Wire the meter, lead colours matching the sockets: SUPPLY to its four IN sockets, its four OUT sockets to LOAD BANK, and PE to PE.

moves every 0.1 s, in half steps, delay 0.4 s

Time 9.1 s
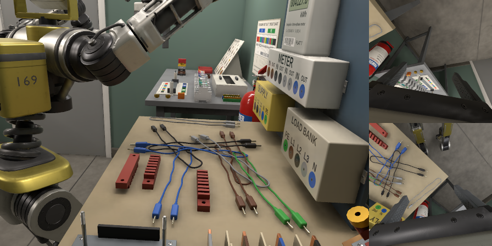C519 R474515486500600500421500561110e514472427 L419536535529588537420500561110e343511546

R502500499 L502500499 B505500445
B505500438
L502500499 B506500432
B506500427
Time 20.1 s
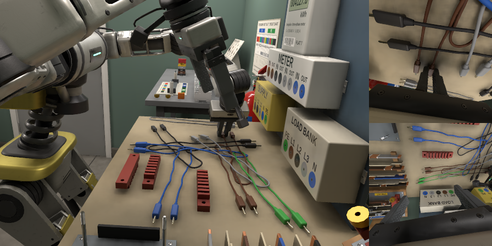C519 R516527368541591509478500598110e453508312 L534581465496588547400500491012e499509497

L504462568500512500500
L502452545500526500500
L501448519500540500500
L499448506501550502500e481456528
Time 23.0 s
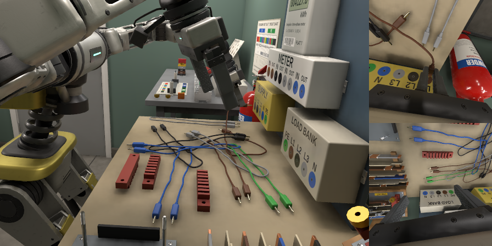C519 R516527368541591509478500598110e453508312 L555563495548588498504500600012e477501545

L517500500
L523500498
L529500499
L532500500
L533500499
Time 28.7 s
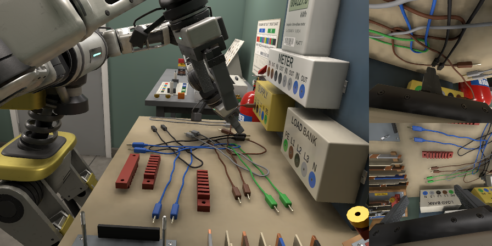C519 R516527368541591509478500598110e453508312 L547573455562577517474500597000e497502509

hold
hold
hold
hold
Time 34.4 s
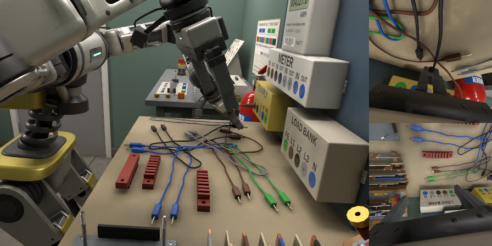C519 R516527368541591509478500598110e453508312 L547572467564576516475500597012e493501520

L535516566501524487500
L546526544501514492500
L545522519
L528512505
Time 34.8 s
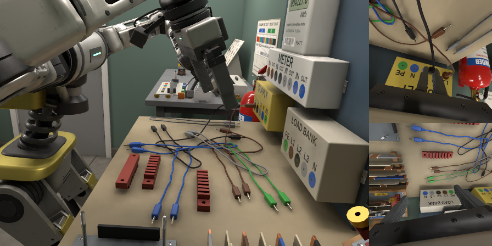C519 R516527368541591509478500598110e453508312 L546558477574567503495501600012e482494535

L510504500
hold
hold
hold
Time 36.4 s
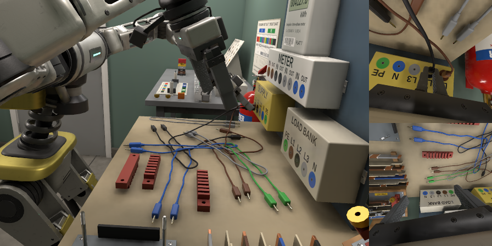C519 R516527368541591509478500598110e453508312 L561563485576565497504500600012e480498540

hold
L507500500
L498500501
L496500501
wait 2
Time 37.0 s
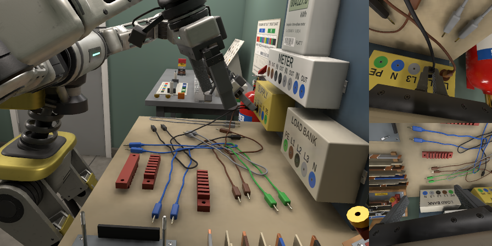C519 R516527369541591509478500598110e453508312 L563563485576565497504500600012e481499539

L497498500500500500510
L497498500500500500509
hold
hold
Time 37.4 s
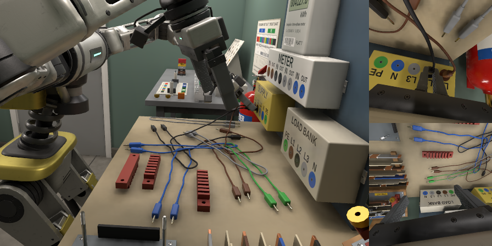C519 R516527368541591509478500598110e453508312 L563563485576564497504500600012e481499540

L497498500
L483482500
L470466502500498500500
L462460502500490507500e484464502
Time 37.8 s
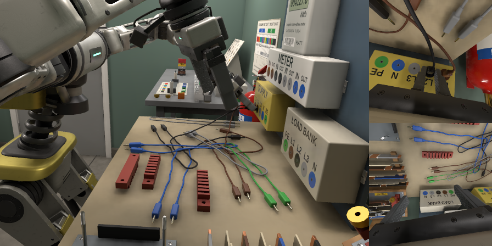C519 R516527368541591509478500598110e453508312 L562563485576564497504500600021e481499540

L463466499500478514500
L465476495498464521500
L465484495496454530500
L465484493493448532500
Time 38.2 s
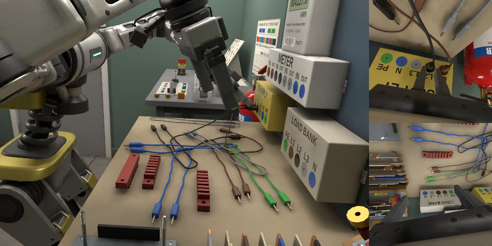C519 R516527368541591509478500598110e453508312 L558558485576565498503500600021e479497541

L466486490490448531500
L470494489488448531500e520486456
L475500489484448529497e519494462
L480504489482446523500e520504469
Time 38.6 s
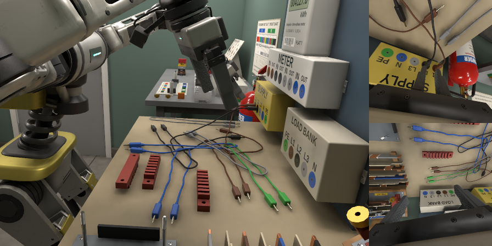C519 R516527368541591509478500598110e453508312 L551553484564575514479500598021e480489536

L484508492484444519497e518508473
L490510493483442514500e515510477
L491510491482442513500
L493512490481444511500
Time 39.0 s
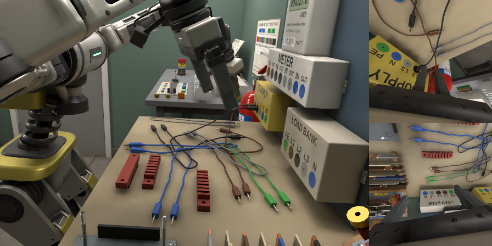C519 R516527368541591509478500598110e453508312 L544551482534590526438500579018e485486526

L496512488480444509495
L498514487479442505500
L499516488480442502500
L502516489478442501500e500510510
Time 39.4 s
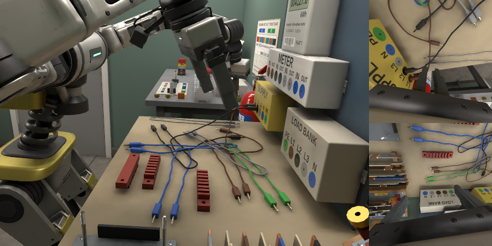C519 R516527368541591509478500598110e453508312 L541553480512596524411500545016e488489521

L504516488477444499497e498508514
L504516488478444496500e495508521
L505518487479442495500
L505516487480442492500
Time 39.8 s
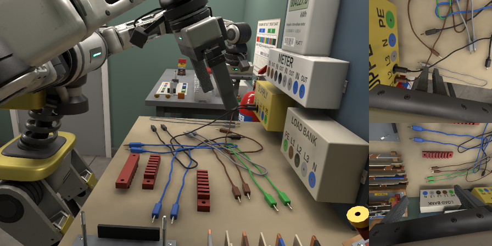C519 R516527368541591509478500598110e453508312 L541557477501599510400500503011e490493521

L505514487481446491500e488498521
L504512488487460492500e484452492
L504508492491472494503e482418464
L504502499494482495503e483432466
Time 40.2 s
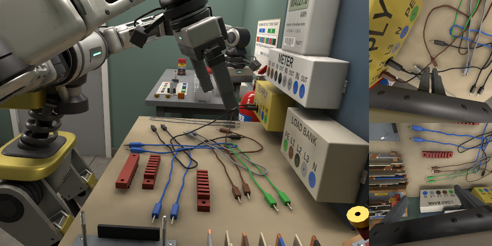C519 R516527368541591509478500598110e453508312 L542560474502600495408500460006e489495525

L503500505498492497500
hold
L500500500
hold
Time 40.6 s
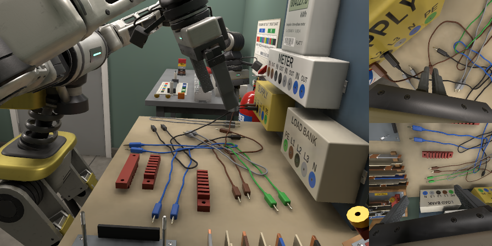C519 R516527368541591509478500598110e453508312 L543562472510599487423500436009e486486524

L500500500500500500503
L500500500500500500503
L500500500500500500495
hold
hold
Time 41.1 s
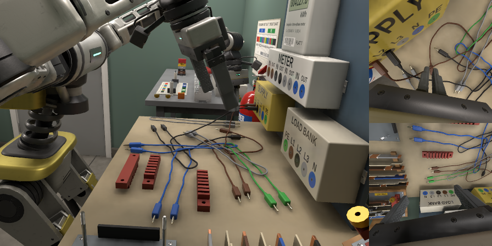C519 R516527368541591509478500598110e453508312 L543562472512598487424500435009e484482522

L510518497
L521536495
L521552495
L510558497
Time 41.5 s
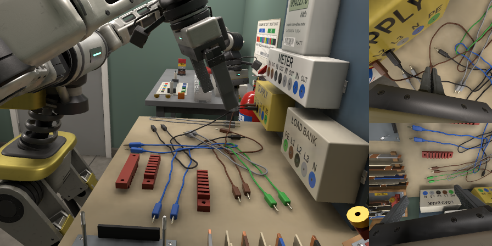C519 R516527368541591509478500598110e453508312 L543562472512598487424500435003e484483522

L496552501504500502500e512516486
L483538504506498505500e507500483
L473518507507498507500e499482478
L465504510510498507500e494470477
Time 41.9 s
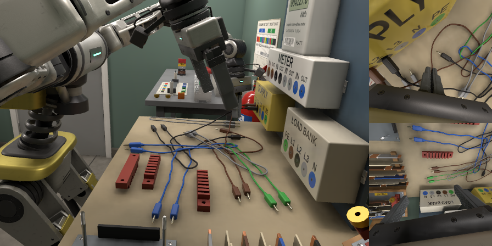C519 R516527368541591509478500598110e453508312 L546569472511598487424500435003e488487520

L466500511511498509500e493470476
L471500508510498510525e495478476
L483500504509500509500e501490480
L493502500507500507500
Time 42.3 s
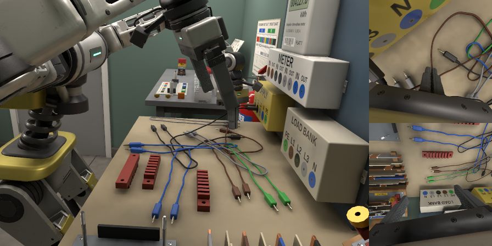C519 R516527368541591509478500598110e453508312 L543578472508599491425500434003e490488516

L497508500
L498516501
L500520500
L500520500
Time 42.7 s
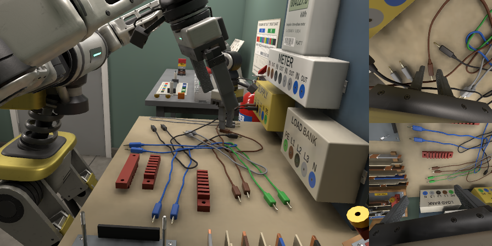C519 R516527368541591509478500598110e453508312 L538578474502600498425500434028e489483512

L500512500
hold
hold
L499500498500500500490
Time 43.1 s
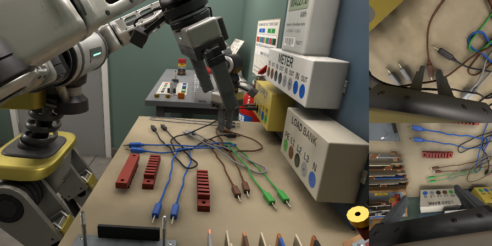C519 R516527368541591509478500598110e453508312 L538580474500600500425500434028e490485510

hold
hold
hold
L500500500501502502500
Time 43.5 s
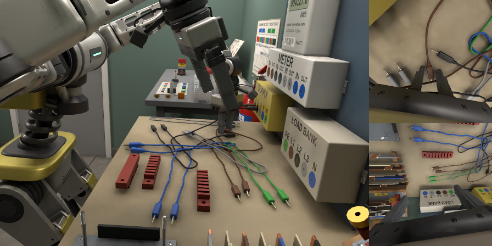C519 R516527368541591509478500598110e453508312 L538582475500600500425500433028e490486510

L500500500507510507500
L503498500515520511500e514524485
L503498500519526513500e515530487
L502498503519528513500e517532483
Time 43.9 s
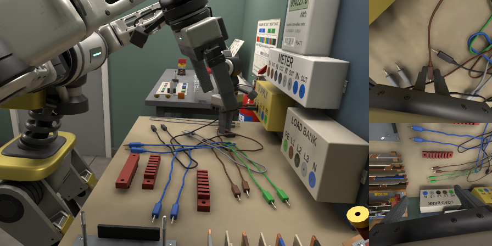C519 R516527368541591509478500598110e453508312 L538582474500600500425500434018e490486510

L502498503518526512500e515528480
L502500503520526511500e513526476
L501500502521526509500e513526474
L503498500523526508500e511526475
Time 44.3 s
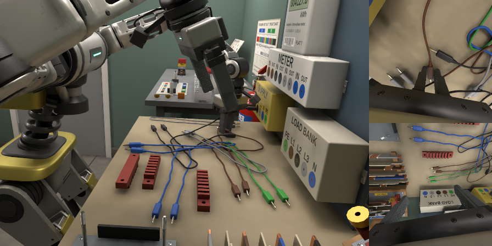C519 R516527368541591509478500598110e453508312 L538582474493599512416500446018e493490508

L504498502522526507500
L501498502522526507500e507520475
L501500502522526507500e507524478
L504500502521524505500e506524481
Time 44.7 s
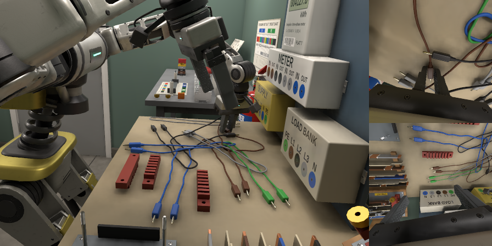C519 R516527368541591509478500598110e453508312 L538581475489595529407500463018e496496503

L502500499514514502500
hold
hold
L500500500500500500491
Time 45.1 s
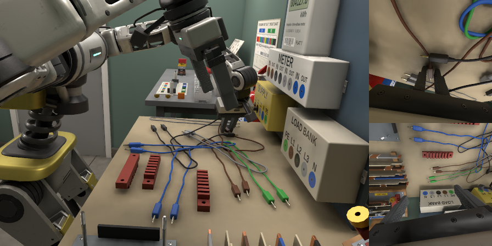C519 R516527368541591509478500598110e453508312 L539581475491589544402500480018e498501497

L500500500500502500491
L500500500500500500488
hold
hold
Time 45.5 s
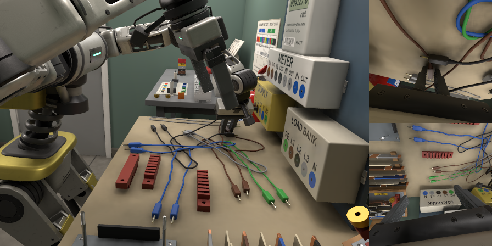C519 R516527368541591509478500598110e453508312 L539581475493586550401500486017e498502495

hold
L508496501500514500500e501506512
L520494503500526500500
L523490505500530500500
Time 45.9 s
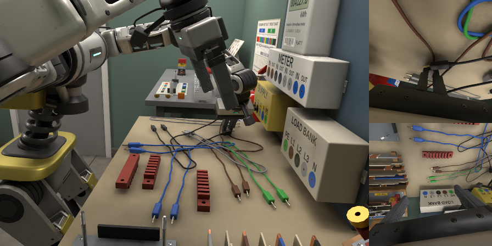C519 R516527368541591509478500598110e453508312 L539581475493586550401500486012e498502495

L524486503499534498500
L519480499499542498500
L511474495500548500500
L507462493500554500500
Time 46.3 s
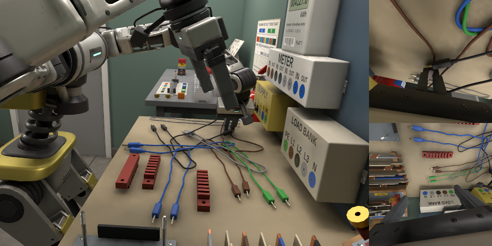C519 R516527368541591509478500598110e453508312 L542580476499586550400500499012e498503497

L505452489500558500500
L504446488500560500500
L504444488501562502500
L504438488501562502500e471456542
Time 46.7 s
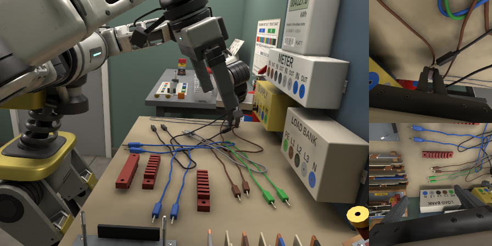C519 R516527368541591509478500598110e453508312 L545575475516587547405500531012e497499501

L501432487500560500500
L498424484498560501500
L498420484498562501500
L501424484500560500500
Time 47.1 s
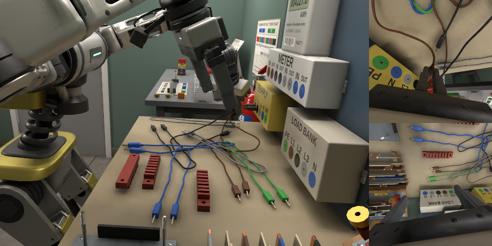C519 R516527368541591509478500598110e453508312 L546563473535587536429500571012e493490509

L504430485501556502500e472484537
L513424481499550506500e481486518
L523418481499540508500
L532444487500524507500
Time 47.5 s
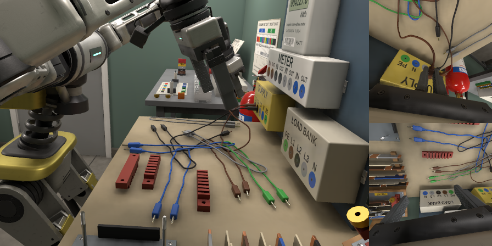C519 R516527368541591509478500598110e453508312 L546546469547587515468501595012e485482520

L536476492501510504500
L525496497
L509500499
hold
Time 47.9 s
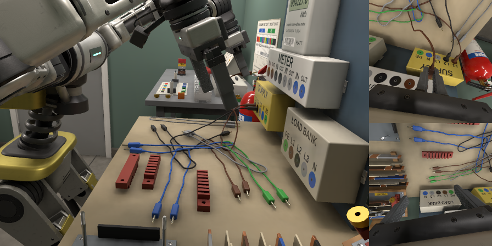C519 R516527368541591509478500598110e453508312 L549530466546589499501501600012e481480525

hold
L502502499500500507500
L502502499502500516500
L502502499501500519500
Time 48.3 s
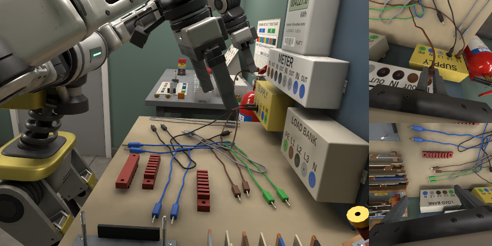C519 R516527368541591509478500598110e453508312 L554529465545589498503500600012e483480522

L503504500502500516500
L504502499
L507500500
L510500500
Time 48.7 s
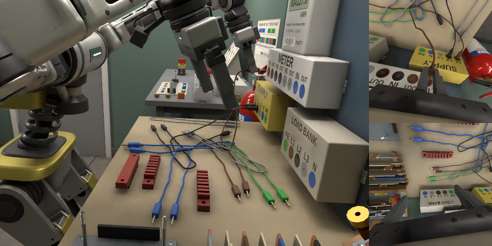C519 R516527368541591509478500598110e453508312 L554529465538592499503500600012e485481520

L514500500
L523500498
L529500499
L532500500
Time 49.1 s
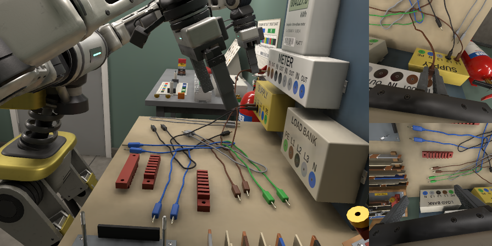C519 R516527368541591509478500598110e453508312 L555529465533594499503500600012e487482517

L533500499
L529500499
hold
hold
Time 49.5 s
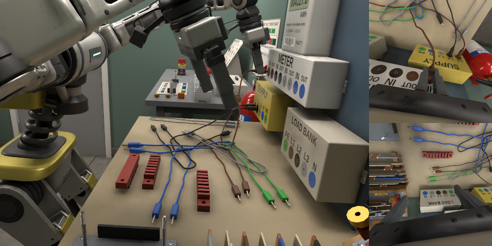C519 R516527368541591509478500598110e453508312 L559529465532595499504500600012e488484514

L510500500e495492506
L498500501e490488514
L497500500
hold
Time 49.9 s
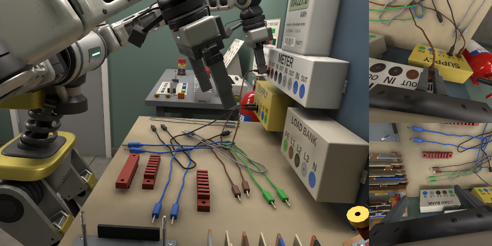C519 R515527369542591509478500598110e453508312 L561529465531595500504499600012e490485511

L497498500
R499500506500498500493 L497498500498500501510
R495502528500486503500 L497498500498500501509
R490506556498472504488 L497498502500500500500
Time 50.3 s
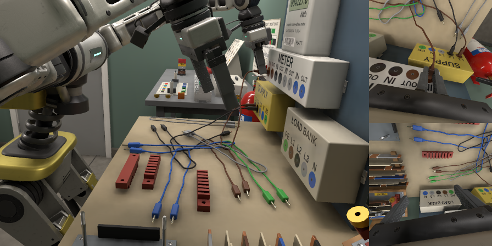C519 R516527368541591509478500598110e453508312 L561529465533594499503500600012e489483513

R487510585497458507500 L484486502
R484512602497448507488 L465468505
R481512609496444508500 L446460521500500497500
R483512610496444508488 L433462540501500494500
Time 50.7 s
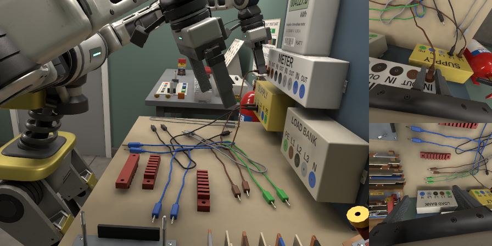C519 R515527372539591512472500596092e454508313 L560529464533594498503500600021e489484513

R483512610495444506500e575476557 L433470557500500493500e444478576
R481512609493446505488e573476566 L438480568500500493500e439488580
R482512606493446505500e572482574 L452488581499500488500e437506584
R484512605493444505488e569488584 L469492591498500484500e435520585
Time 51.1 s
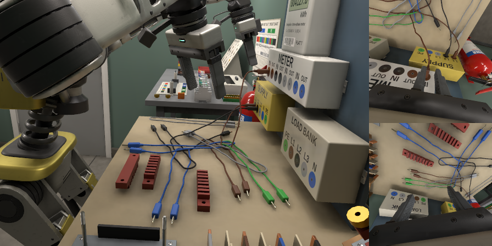C519 R512530394528594522437500578068e467504319 L551523468535594499504500600021e485480519

R483512600492444503500e562490588 L482498596500500483500e436528579
R484512595492444503487 L488500597500500483500
R486514581491442501500 L489500596500500483500
R489516571491444501495 L491500597500500483500
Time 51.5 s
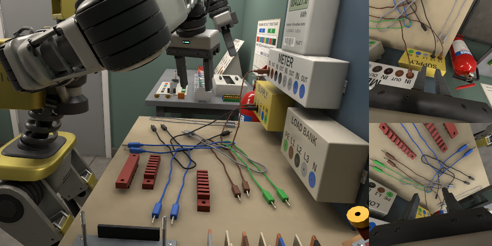C519 R508533418513596526411500546044e483499334 L539518483543590498504500600021e471478536

R491524577493452500500 L491500595500500483500
R495536589494460499495 L490500590498500484500
R499548592496464498500e523516594 L492500572499500488500
R501556588496464498493e515518590 L494500551501500492500
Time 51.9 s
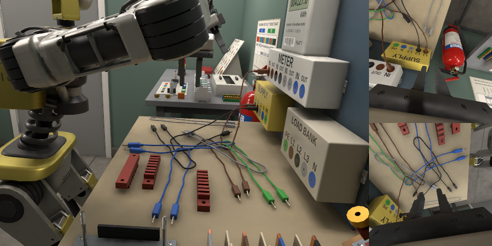C519 R505536438501598522400500504025e496498353 L536518505555584498504500600021e457486553

R504564578496458498500e510526586 L497500524
R504570568495454496500
R504582551498464497500
R503590532500480497500
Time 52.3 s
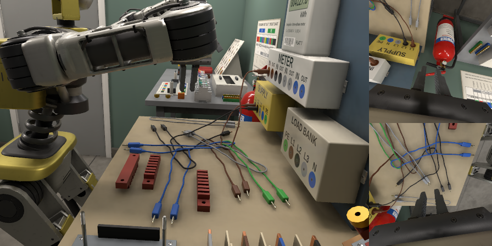C519 R504544457495599516404500473013e502501374 L535518522563577497504500600021e445498563

R503578515502490499500
R502556506500492500500
R501530502
hold
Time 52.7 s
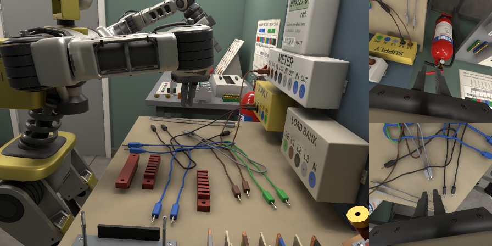C519 R504561470492599512416500446013e504508391 L534518524564577498504500600021e443500564

hold
hold
hold
hold
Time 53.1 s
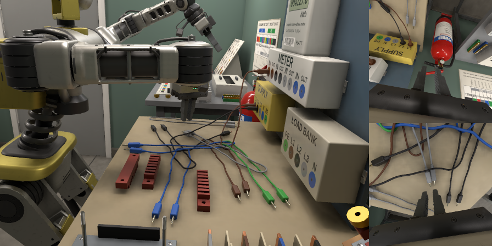C519 R504571471492599511418500442013e504516393 L534518524564577498504500600021e443499564

R502516503500506500500
R505532504500510500500
R504536502e501512502
R501534502500502500500
R500530500
R500526500
